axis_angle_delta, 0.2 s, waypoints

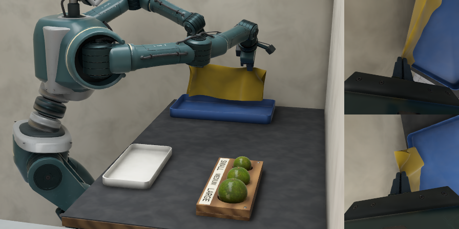R 694 49 171, 37 54 -76, -44 -61 -66, 2. L 542 161 174, 35 49 -80, -47 -65 -60, 2. Base. Camera -334 -1822 606, 34 90 -28, 93 -36 0

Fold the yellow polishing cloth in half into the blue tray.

right position: 0.7 0.6 -2.8; rotation: 0.82 -0.58 0.04 2.1; gripper: 0.2
left position: 0.5 0.5 -2.8; rotation: -0.88 0.48 -0.05 2.9; gripper: 0.1
base: 0.0 0.0 0.0
